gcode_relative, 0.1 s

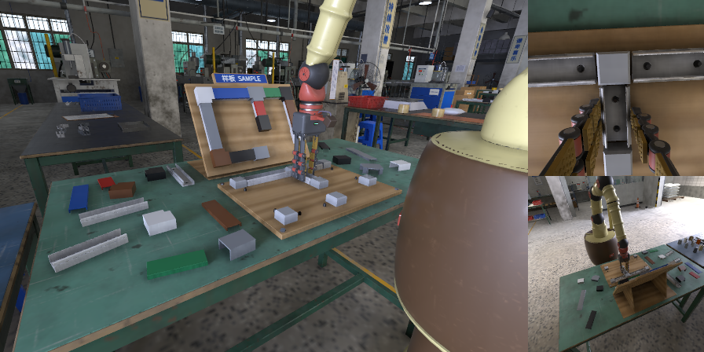R 493 -57 37, 0 0 -100, -27 -96 0, 35. Base. Camera 98 597 307, 61 -71 -36, -75 -66 2

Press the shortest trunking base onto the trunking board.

G91 G1 X0.3 Y0.0 Z-0.5 A0.0 B0.0 C0.0 S0.0
